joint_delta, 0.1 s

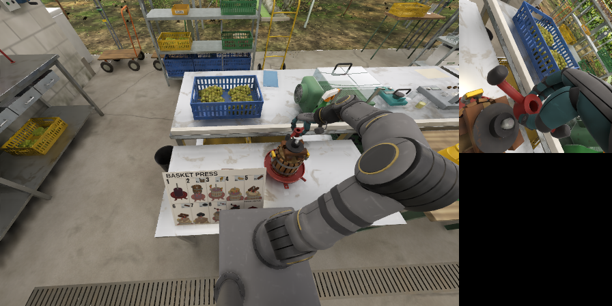R joints 78 22 51 102 21 47 -74, 468 -164 314, 0 -1 -100, 87 50 0, 27, tips 13 19 104, 19 58 105, 4 59 105. Torso joints 586. Base. Camera 12 155 808, 58 -2 -82, -4 -100 0

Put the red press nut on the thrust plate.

R532526509481494564419485t502525492i499484495m500491497 B500500500
